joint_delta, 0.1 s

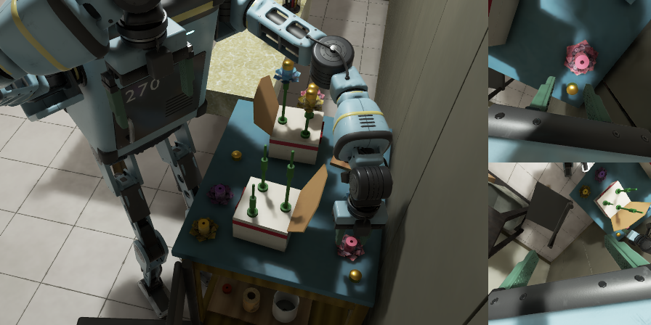R joints 143 33 -85 88 -56 115 -116, 395 -174 560, 0 0 -100, 0 100 0, 110. L joints 97 15 -105 50 97 -73 -4, 611 166 96, -1 -1 -100, 62 78 -1, 47. Torso joints 491. Base. Camera 918 -438 1055, -51 44 -74, 64 77 1

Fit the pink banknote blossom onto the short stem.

R498501499500499499499500 L482534495534481528509500 B500500500
